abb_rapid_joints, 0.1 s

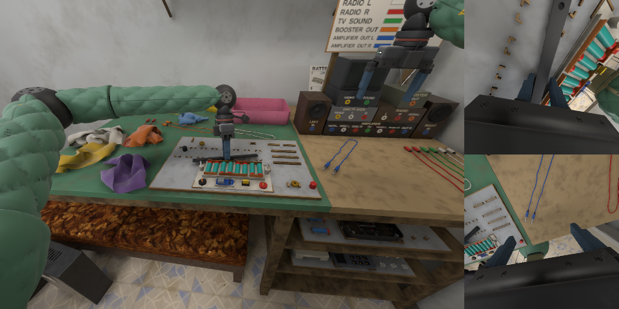R joints 100 52 -70 102 -78 115 -126, 727 -306 1087, 0 0 -100, 0 -100 0, 110. L joints 100 46 -97 110 116 -91 -3, 667 149 855, -32 -10 -94, -86 -38 33, 30. Torso joints 455. Base. Camera 148 17 1231, 80 17 -57, 21 -98 0
T_ROB_R: MoveAbsJ [100.0,51.8,-70.1,101.9,-77.6,115.4,-126.1], vmax, fine, tool0;
T_ROB_R: g_MoveTo 110.0;
T_ROB_L: MoveAbsJ [100.0,45.5,-96.7,109.8,115.7,-90.8,-2.8], vmax, fine, tool0;
T_ROB_L: g_MoveTo 30.0;
Set_torso [454.6];
Set_base [0.0,0.0,0.0];

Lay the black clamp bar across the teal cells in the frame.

T_ROB_L: g_MoveTo 0.0;
